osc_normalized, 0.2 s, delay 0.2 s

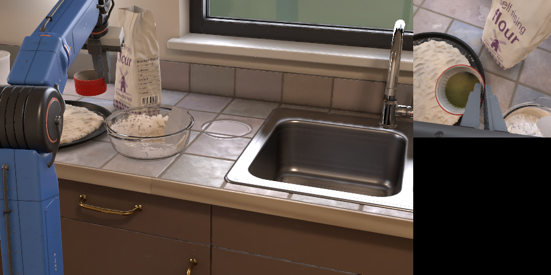R 887 91 1068, 42 15 -89, 24 -97 -5, 7. Camera -533 -702 1558, 87 30 -39, 33 -94 0

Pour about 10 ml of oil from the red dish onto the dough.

[0.033, 0.251, -0.110, 0.019, -0.079, 0.045, 1.00]
